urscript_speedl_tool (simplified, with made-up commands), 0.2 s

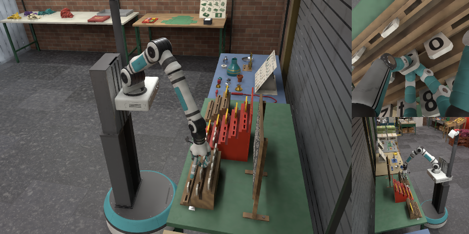R 94 1028 1145, 10 99 -2, 97 -10 -23, 6, tips 0 -11 147, 111 -36 131, 7 9 147, -7 9 147, -109 -36 132. Base. Camera 1144, -2 54 84, 100 5 0

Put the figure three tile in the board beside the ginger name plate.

speedl(in_tool([0.000, 0.005, -0.038, 0.00, 0.00, 0.00]), a=5)
rq_move(255)
set_thumb([0.000, 0.015, -0.014])
set_index([-0.012, 0.003, 0.008])
set_middle([-0.007, -0.007, -0.009])
set_ring([0.005, -0.011, -0.009])
set_little([0.024, 0.007, 0.022])
set_base([0.000, 0.000, 0.00])
